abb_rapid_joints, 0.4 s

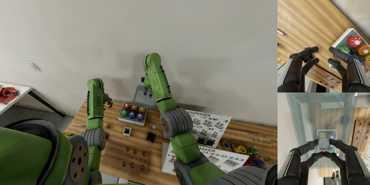R joints -25 18 80 17 114 154 -37, 542 13 359, 0 -1 -100, -100 6 0, 24, tips 18 -19 146, 18 20 146, -18 6 142, -18 -5 142. L joints 20 -22 83 46 129 137 -128, 461 339 218, 0 0 -100, 56 -83 0, 26, tips 18 21 147, 18 -21 147, -18 -21 146, -18 20 146. Torso joints 813. Base. Camera 110 14 876, 63 10 -77, 16 -99 0
T_ROB_R: MoveAbsJ [-24.8,17.8,79.5,17.5,114.2,154.0,-37.4], vmax, fine, tool0;
T_ROB_R: g_MoveTo 23.5;
T_ROB_R: Set_thumb [18.5,-19.3,146.4];
T_ROB_R: Set_index [18.4,20.2,146.4];
T_ROB_R: Set_middle [-18.4,6.1,141.6];
T_ROB_R: Set_ring [-18.4,-5.2,141.7];
T_ROB_L: MoveAbsJ [20.4,-22.2,83.3,46.3,128.6,136.6,-127.7], vmax, fine, tool0;
T_ROB_L: g_MoveTo 26.2;
T_ROB_L: Set_thumb [18.4,20.8,146.7];
T_ROB_L: Set_index [18.4,-21.4,146.9];
T_ROB_L: Set_middle [-18.4,-20.8,146.5];
T_ROB_L: Set_ring [-18.4,20.2,146.0];
Set_torso [813.5];
Set_base [0.0,0.0,0.0];

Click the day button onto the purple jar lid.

T_ROB_R: MoveAbsJ [-33.2,22.8,61.5,25.4,124.6,141.4,-18.7], vmax, fine, tool0;
T_ROB_R: g_MoveTo 8.8;
T_ROB_R: Set_thumb [18.5,-2.2,139.4];
T_ROB_R: Set_index [18.4,-6.2,134.9];
T_ROB_R: Set_middle [-18.4,-3.3,137.2];
T_ROB_R: Set_ring [-18.4,4.1,137.4];
T_ROB_L: MoveAbsJ [20.4,-22.3,83.5,46.2,128.5,136.6,-127.8], vmax, fine, tool0;
T_ROB_L: g_MoveTo 26.7;
T_ROB_L: Set_thumb [18.6,21.0,146.7];
T_ROB_L: Set_index [18.4,-21.2,146.9];
T_ROB_L: Set_middle [-18.4,-20.6,146.5];
T_ROB_L: Set_ring [-18.4,19.9,146.0];
Set_base [0.0,-0.1,0.0];
